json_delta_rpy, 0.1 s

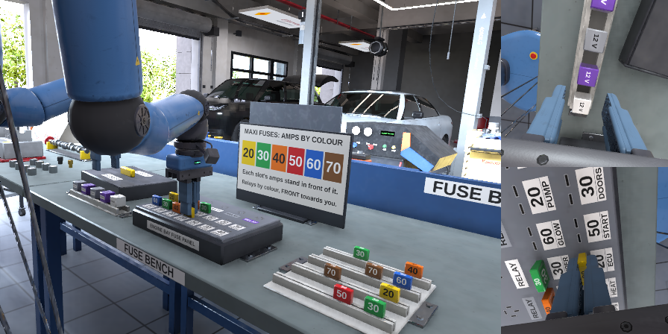R 395 -16 931, 1 0 -100, -100 -3 -1, 8. L 363 305 984, 1 0 -100, 100 3 1, 44. Base. Camera -115 -655 1176, 73 66 -18, 68 -73 5

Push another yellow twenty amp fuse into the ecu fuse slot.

{"right": {"position": {"x": 0.0, "y": -0.2, "z": 2.0}, "grip": 0.25}}
